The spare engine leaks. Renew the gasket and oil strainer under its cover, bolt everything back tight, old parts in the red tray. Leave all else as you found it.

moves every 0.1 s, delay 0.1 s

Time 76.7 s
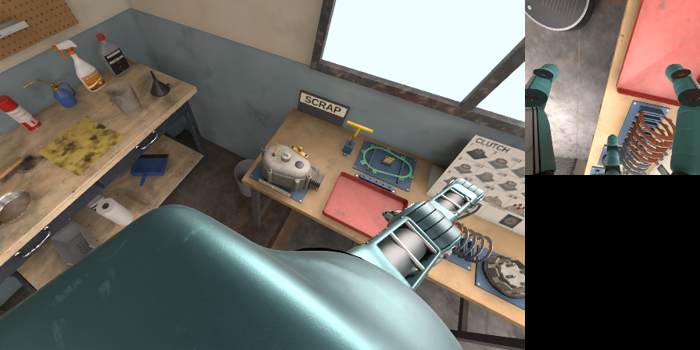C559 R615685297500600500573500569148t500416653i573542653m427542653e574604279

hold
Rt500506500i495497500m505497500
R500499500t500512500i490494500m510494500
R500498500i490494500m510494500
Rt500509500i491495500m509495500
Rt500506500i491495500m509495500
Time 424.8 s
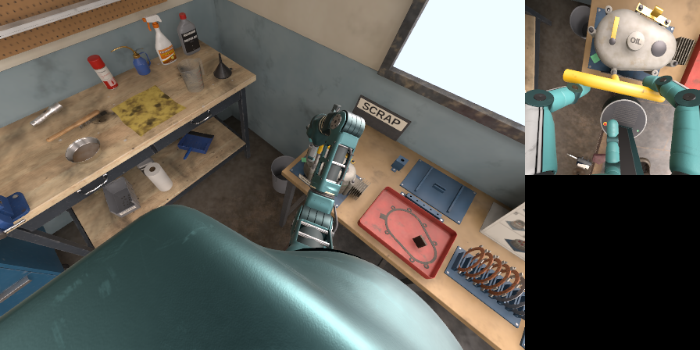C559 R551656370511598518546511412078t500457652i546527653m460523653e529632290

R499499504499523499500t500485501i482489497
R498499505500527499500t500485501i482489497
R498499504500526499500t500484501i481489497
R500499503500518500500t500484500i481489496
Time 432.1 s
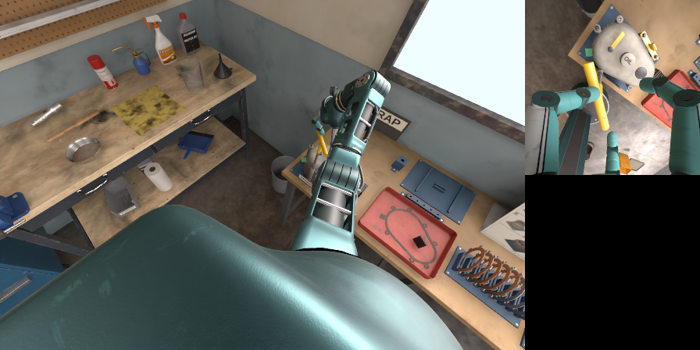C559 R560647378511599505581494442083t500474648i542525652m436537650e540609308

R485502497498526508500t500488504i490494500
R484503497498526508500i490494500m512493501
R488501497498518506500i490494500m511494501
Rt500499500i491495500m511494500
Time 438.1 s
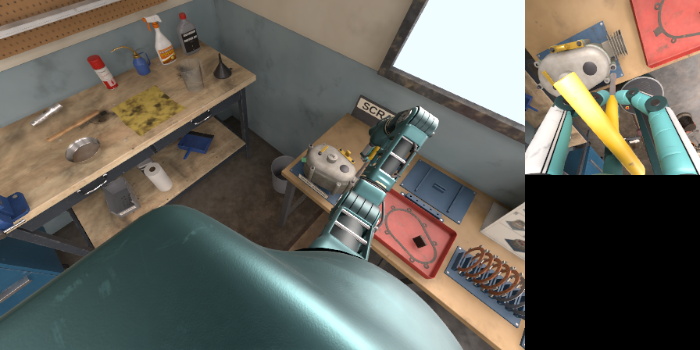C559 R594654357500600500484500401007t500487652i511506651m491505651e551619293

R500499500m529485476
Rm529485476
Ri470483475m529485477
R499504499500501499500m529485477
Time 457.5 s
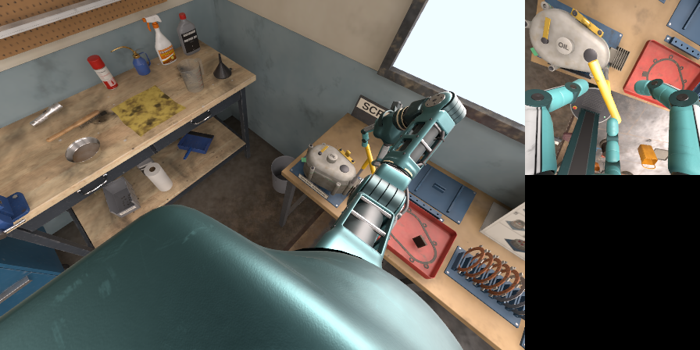C559 R596646358509600503567496426069t500455652i536521652m464521652e559605297

R505512503500486498500
R502519500
R500520500500500500500
R500514499500506500500
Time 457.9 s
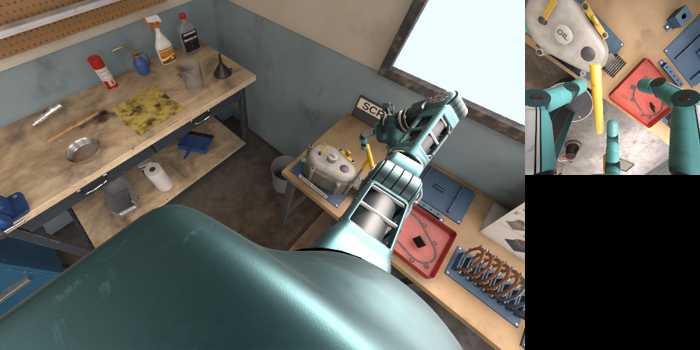C559 R599650360511599506584494446076t500453652i540523652m460523653e562598299

R501506497500518500500
R501502495500527500500
R501500495500530500500
R501500495500530500500
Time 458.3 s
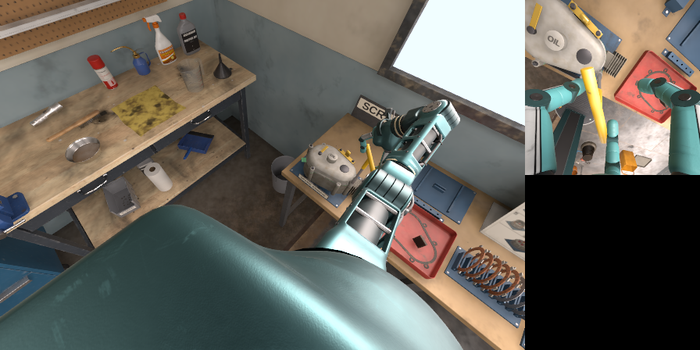C559 R599654358512599503570494429077t500453652i540523652m460523653e560605297

R500500495501530500500
R499500496501531499500t500505500m496502500
R498500497500532499500t500504500i496498500m504498500
R498500497500532500500t500509499i490494498m509495498
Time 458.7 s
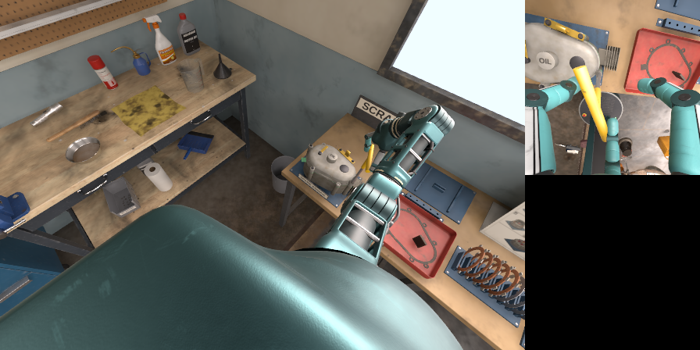C559 R599654356512599498536494407078t500448653i540523652m463521652e556613294

R498501497500533500500t500515498i484491496m515492496
R498501498500534499500m514492496
R498501499500534499500t500513499i495497499m506497499
R498501499501534499500t500510499i504502501m497502501
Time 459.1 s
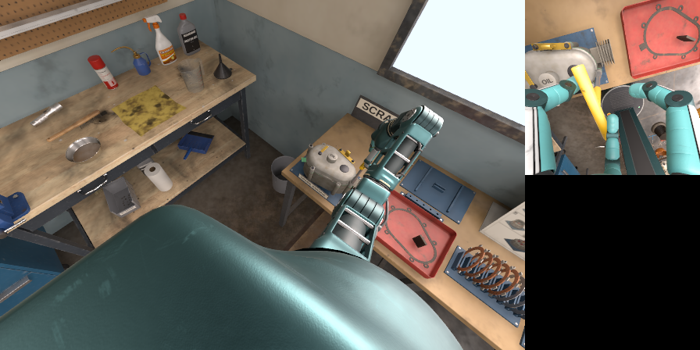C559 R598654354509599493496493400059t500447652i527516649m474515649e552618294

R499501499501534498500t500508500i508504503m492504503
R499501499500528498500t500507500i508505502m491505503
R501501501500517498500t500506499i507504501m490506503
Rt500506499m489507503
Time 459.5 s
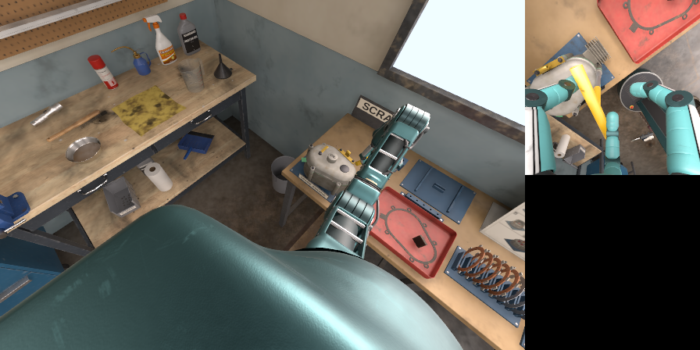C559 R597654352506599490459493409062t500445653i532519651m477513649e549620294

Ri504502500m488507503
Rt500506500
R505501503500499498500i502501501m487508503
R506501504500486498500i503502501m484509503
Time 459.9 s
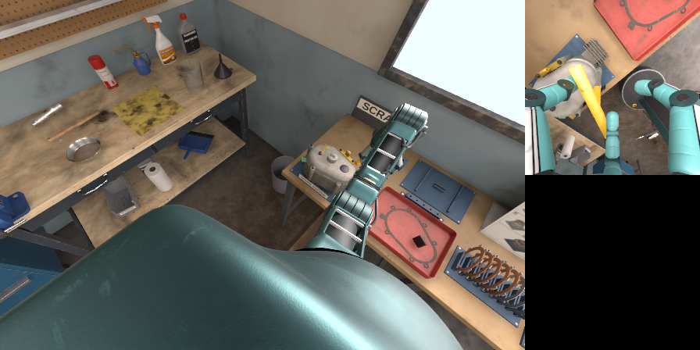C559 R596654352505599490456493410066t500445652i537521652m477513649e548620294

R506498505500480498500i505503501m483510503
R504492504500482499500m487508502
R502484502501489500500m491505501
R500479499i502501500m496502500
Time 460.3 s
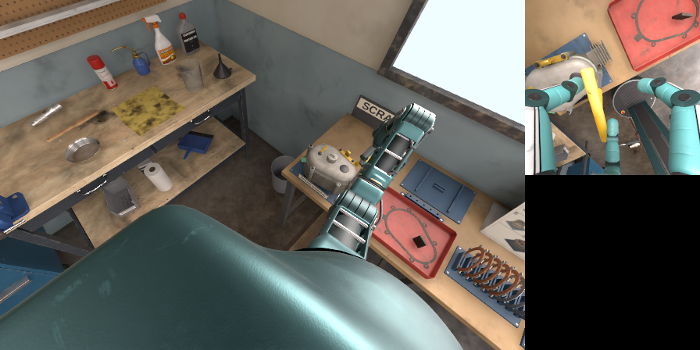C559 R598653353509599491479493402079t500450652i541524653m460523652e550618293

R497481501500490501500t500502500i498499500m503498500
R493491504500476502500t500508499i490494498m512493498
R491499507500464504500t500503500i497498500m503498500
R490501508500460505500t500501500i501500500m499501500
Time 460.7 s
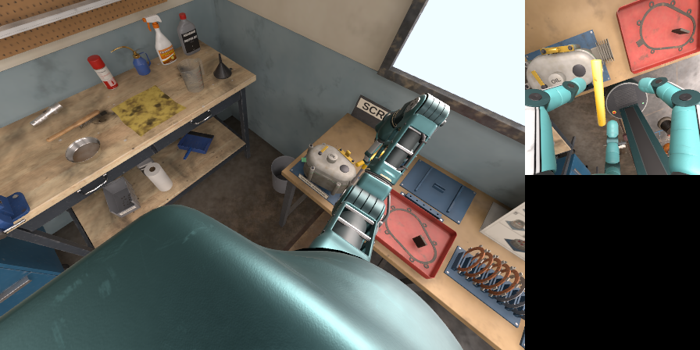C559 R597646354509599494499494400076t500453652i540523652m460523652e553615295

R490501508500459505500t500497501
R489501507501459505500t500498500
R489500507501459505500
R489500508501459505500
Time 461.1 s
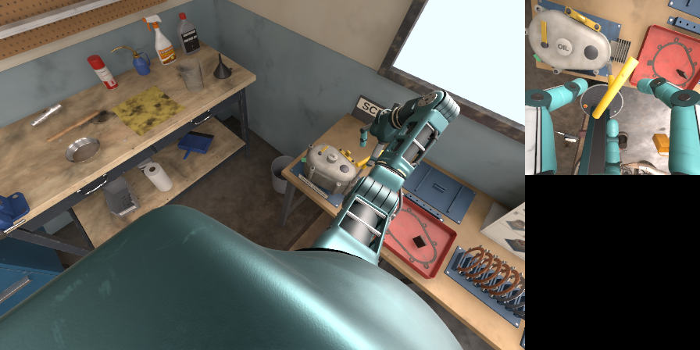C559 R592647358505600498555496416076t500453653i540523652m460523652e557608297

R491505507501467504500
R496513504500483502500
R499519501
R500519499
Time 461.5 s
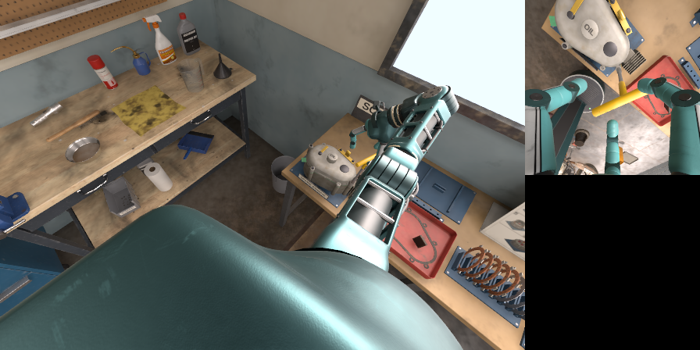C559 R589649360500600500586500448077t500453652i540523652m460523652e561596301

R501515500501506500500
R502507502500516500500
R503501504500523500500
R503500504500525500500
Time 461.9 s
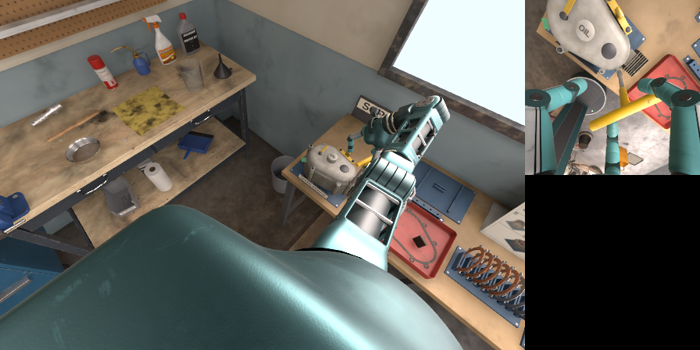C559 R589655361500600500580500440077t500453652i540523652m460523652e560599301

R504500503500525499500
R504500503500525499500
R504500501500526500500
R504500499500528501500i507504501m510494500
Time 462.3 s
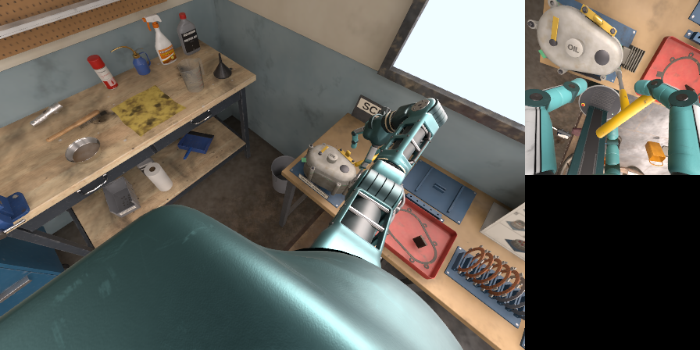C559 R591655362501600500556500417079t500453652i535520652m451528653e557606298

R502500498500524501500i509505501m512493499
R500500497500516501500i511506501m514492499
Ri512507501m516491499
Ri513507500m518490498
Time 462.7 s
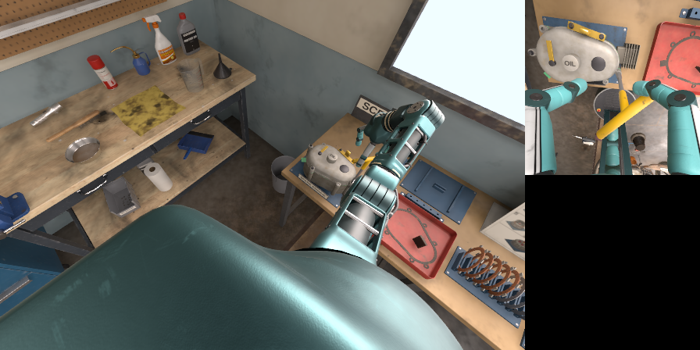C559 R592655363501600500535500406079t500453652i534520652m450529653e555609297

Ri514508501m519489498
R500500497500510501500i514508500m520489497
R502500497500518501500i515508500m520488497
R503500498499524501500i515509500m521488497
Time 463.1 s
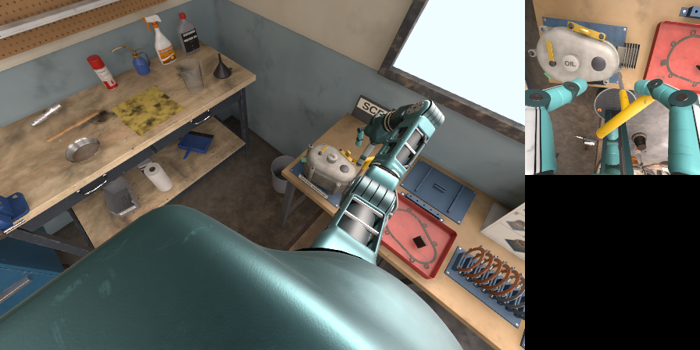C559 R592655363501600500533500406079t500453652i537521652m453527653e555610297

R504500498499526501500i515509500m521488496
R503500498500522501500i515509500m522487496
R502500498500515500500m522487496
R500500497500510500500i516509500m523487495
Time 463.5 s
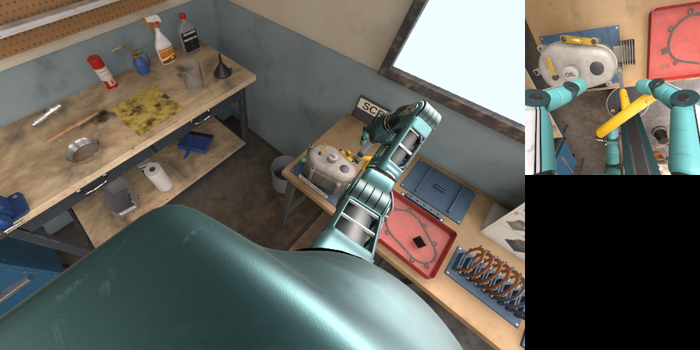C559 R593655363500600500511500401079t500453652i538522652m454526653e554612296

Rm524486495
Ri516510500m524486495
R501500498m524486495
Ri516509500m525486494
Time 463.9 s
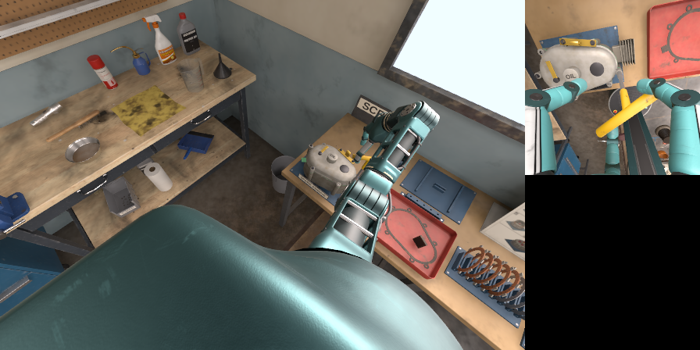C559 R593655363501600500508500400079t500453652i540523652m456525652e553613296

Ri516509500
R502500498500510501500m525486494
R503500498500516501500i516509500m525485494
R503500498500517501500
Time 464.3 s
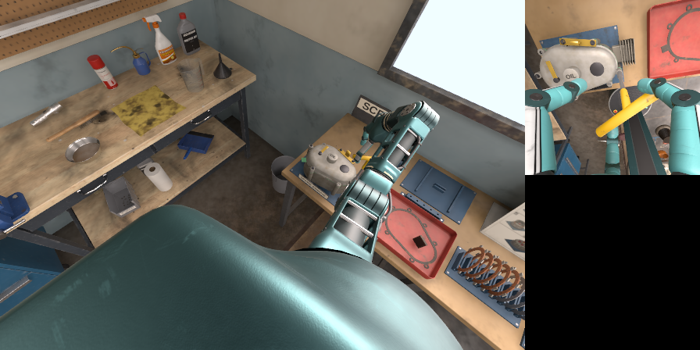C559 R594655363501600500507500400079t500453652i540523652m457525652e553613296

Rm526485493
Ri516509500
Rm526485493
hold
R502500498500511501500m527485493
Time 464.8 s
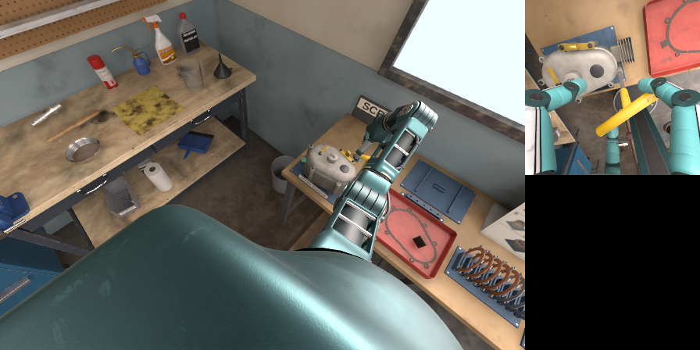C559 R594655363501600500499500400079t500453652i541524653m458524652e553613296

R503500497500515501500
R503500497500516501500
hold
R502500498i514508499m527484492
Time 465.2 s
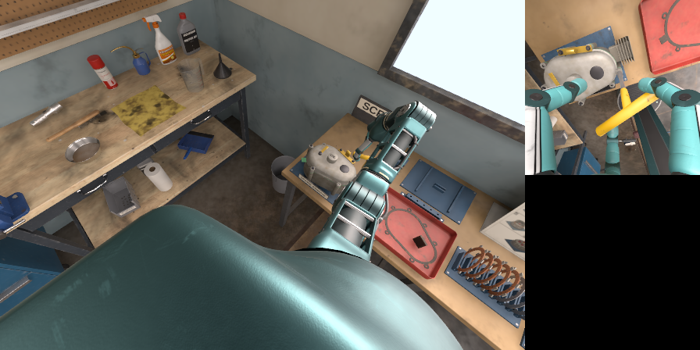C559 R595655363501600500490500401079t500453652i541524653m458524653e552614296

hold
hold
R503500497500513501500
R504500497500517501500
R503500497500515500500m528484492
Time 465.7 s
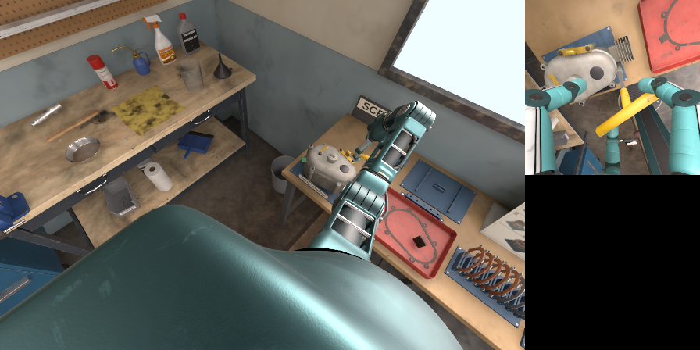C559 R595655363501600500487500401079t500453652i541524653m458524653e552614296

Ri514508500
R502500497500509501500
Rm528484491
Ri513508500
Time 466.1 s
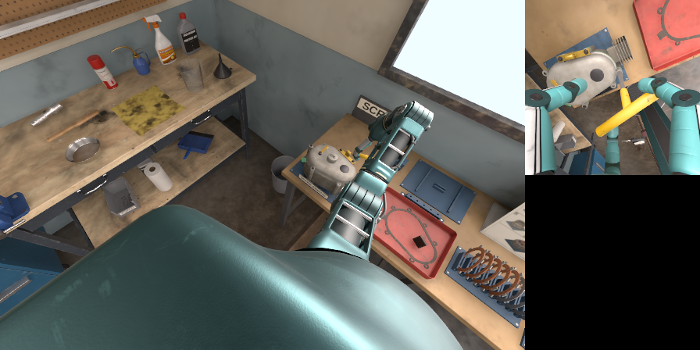C559 R595655363501600500481500402079t500453652i541524653m458524653e551615296

Rm528484491
R502500497500512501500m528484491
R503500497500517501500
hold
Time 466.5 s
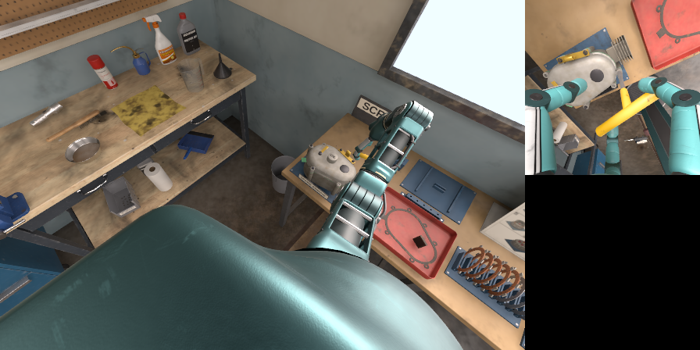C559 R595655363501600500476500403079t500453652i541524653m458524652e551615296

R502499497501511501500i512507500m529483491
hold
hold
R502500497500513501500
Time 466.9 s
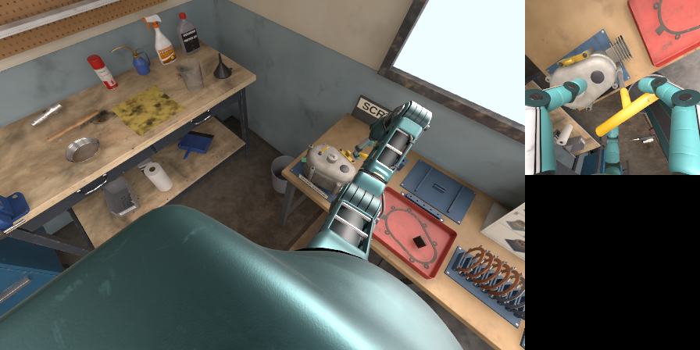C559 R596655363501600500472500404079t500453652i541524653m458524652e551615296

R503500497500517501500
R503500497500515501500
hold
hold
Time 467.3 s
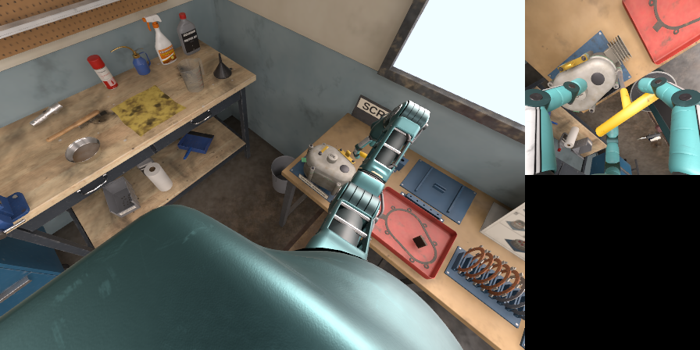C559 R596655363501600500464500407079t500453652i541524653m458524652e550615296

R499500498500496501500t500498500i514508499m528484491
R496498499500483501500
R497493499500482501500m524486492
R500485499501488500500m518490493
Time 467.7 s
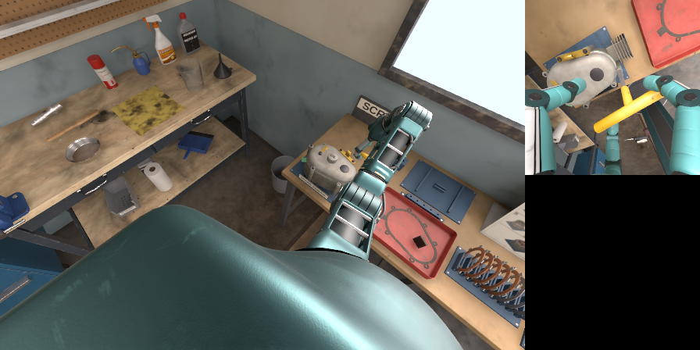C559 R594655363500600499482499402078t500451652i549529652m469518651e551615296

R503476499501495500500i503502500m512493495
R503474498501496500500t500502500m509495498
R501483494500485500500i492495500m497502503
R499495489499471500500i489494500m489506505
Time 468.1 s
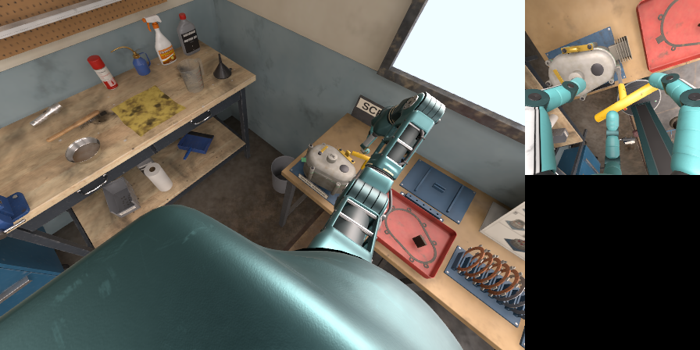C559 R594647363501600500493500400072t500452652i554531652m480512647e553612297

R499500487499463500500i489494500m489506504
R500500486500461501500i493496500m485509502
R500499486500461501500
R500499485500461501500
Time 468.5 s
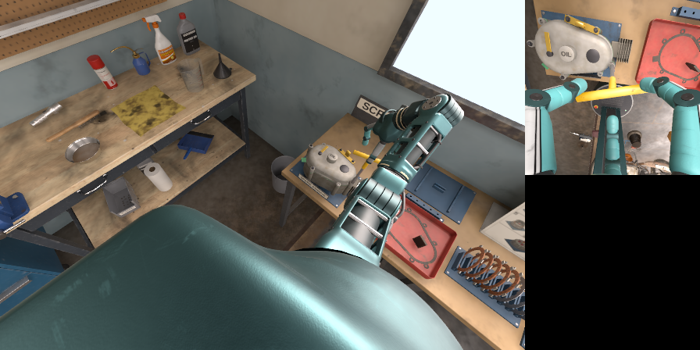C559 R594647357500600500544500410074t500453652i542524652m465520652e558609295

R499499486500461500500
R499501487500464500500
R499509493500477500500
R500517498
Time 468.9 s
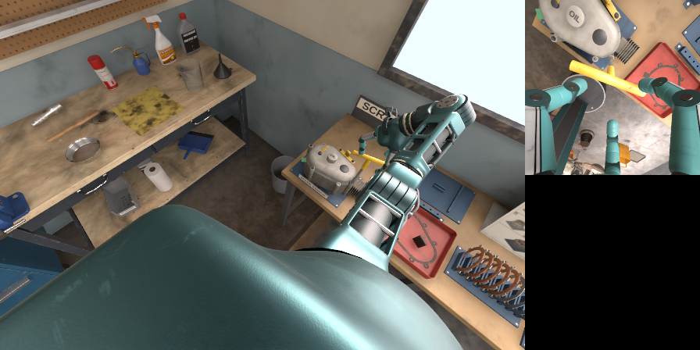C559 R594647351501600500583500445078t500453652i541524652m459523653e562603296

R500520500
R500518500499502500500
R498511500500510500500
R496504500500519500500
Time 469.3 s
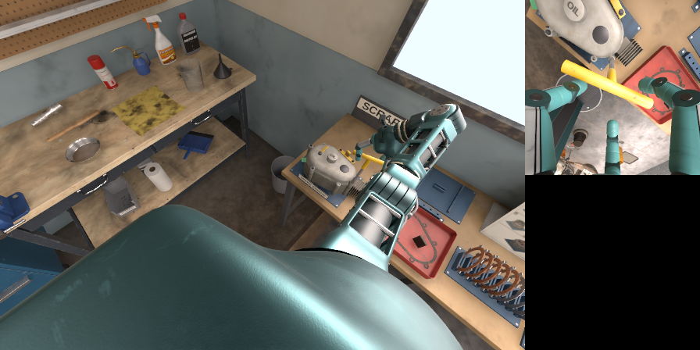C559 R594655351500600500584499446078t500453652i541524652m459523653e562604296

R495500501500524500500
R494499501500525500500
R495499502501525500500
R496499502501524500500i497498500
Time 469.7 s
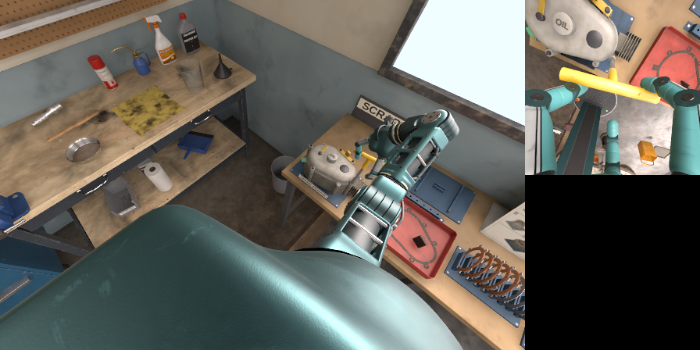C559 R591655352500600500562500421079t500456652i546526652m459523653e558612293

R500499502500517500500t500494501i492495500
Rt500489502i487492500
Rt500485502i482490500
Rt500483502i480488499
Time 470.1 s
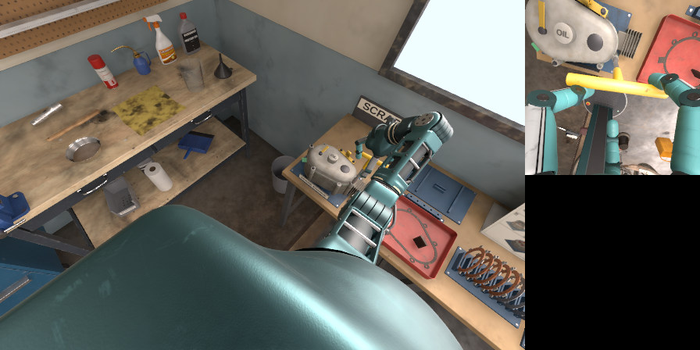C559 R590655352499600500552500414080t500463651i553531652m459523653e556616291

R506500499500509499500t500481502i478487499
R503500501500519499500t500480502i476486498
R502500503499527499500t500478501i475485497
R502500502499524500500t500478501i474485496
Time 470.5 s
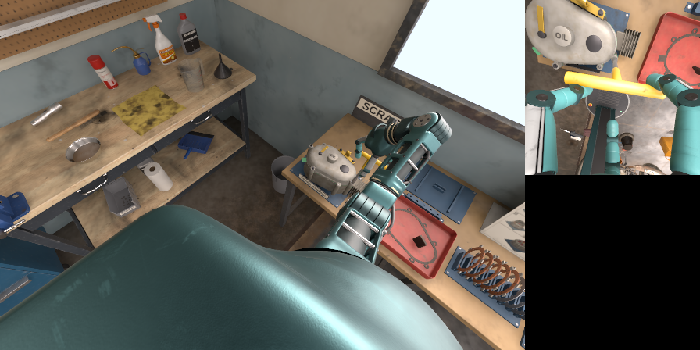C559 R589655352500600501544501410080t500461652i551529653m459523653e555617291

Rt500474501i471483496
Rt500470501i467481495
R507499499499514499500t500468501i464479494
R507499499499511499500t500463500m498501500
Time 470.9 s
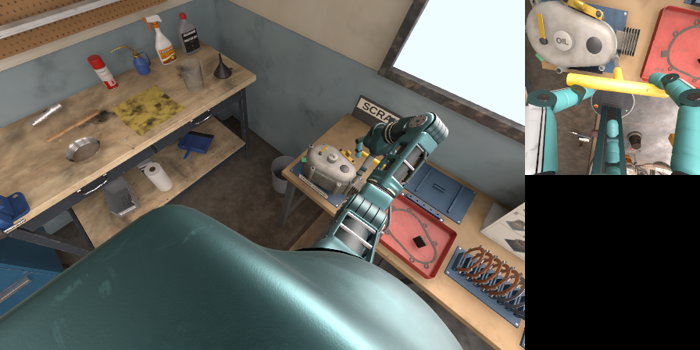C559 R589655353499600501540501408080t500464651i553531652m459523653e554618291

R510500497499495499500t500461499i463479493
R512499496499478499500t500460498i463478491m498501500
R510494498499479499500t500465496i466481490
R504486501499488500500t500486498i479488494m506497499
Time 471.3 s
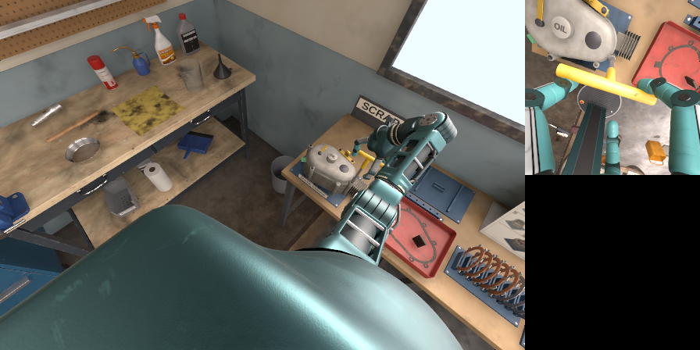C559 R591655351500600500564500423087t500435652i536521652m458524653e556614292

R498477503500496499500t500525500i480488493m524486494
R497469504501502498500t500547497i470483485m539477484
R499480506500513499500t500549492i468482482m539477479
R505493511500522500500t500541487i474485484m532481480
